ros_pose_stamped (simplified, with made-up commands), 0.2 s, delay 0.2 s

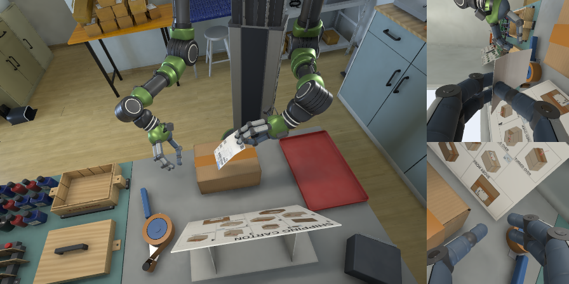R 588 -109 982, 54 62 -57, 82 -24 52, 25, tips 0 -22 146, 12 20 146, -12 21 146. L 489 106 1075, 55 -81 -18, -10 15 -98, 0, tips 0 3 143, 12 -8 146, -12 -7 147. Base. Camera 885 228 1611, -53 -30 -79, -36 93 -11
right_pose: {position: {x: 0.5876, y: -0.1091, z: 0.9816}, orientation: {x: -0.637, y: -0.615, z: -0.463, w: 0.042}}
right_gripper: {position: 0.0253}
right_thumb: {thumb_x: 0.0000, thumb_y: -0.0219, thumb_z: 0.1456}
right_index: {index_x: 0.0115, index_y: 0.0204, index_z: 0.1463}
right_middle: {middle_x: -0.0115, middle_y: 0.0207, middle_z: 0.1464}
left_pose: {position: {x: 0.4890, y: 0.1061, z: 1.0746}, orientation: {x: -0.228, y: 0.733, z: -0.613, w: 0.187}}
left_gripper: {position: 0.0000}
left_thumb: {thumb_x: 0.0000, thumb_y: 0.0028, thumb_z: 0.1427}
left_index: {index_x: 0.0115, index_y: -0.0076, index_z: 0.1463}
left_middle: {middle_x: -0.0115, middle_y: -0.0067, middle_z: 0.1469}
base: {forward: 0.0000, left: 0.0000, turn_left: 0.000}

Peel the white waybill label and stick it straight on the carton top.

right_pose: {position: {x: 0.5804, y: -0.0946, z: 0.9823}, orientation: {x: -0.710, y: -0.519, z: -0.467, w: 0.085}}
right_gripper: {position: 0.0254}
right_thumb: {thumb_x: 0.0000, thumb_y: -0.0217, thumb_z: 0.1456}
right_index: {index_x: 0.0115, index_y: 0.0207, index_z: 0.1464}
right_middle: {middle_x: -0.0115, middle_y: 0.0208, middle_z: 0.1466}
left_pose: {position: {x: 0.4901, y: 0.0561, z: 1.0262}, orientation: {x: -0.188, y: 0.740, z: -0.627, w: 0.158}}
left_thumb: {thumb_x: 0.0000, thumb_y: -0.0163, thumb_z: 0.1331}
left_index: {index_x: 0.0115, index_y: 0.0224, index_z: 0.1263}
left_middle: {middle_x: -0.0115, middle_y: 0.0242, middle_z: 0.1269}
base: {forward: -0.0001, left: -0.0001, turn_left: 0.000}
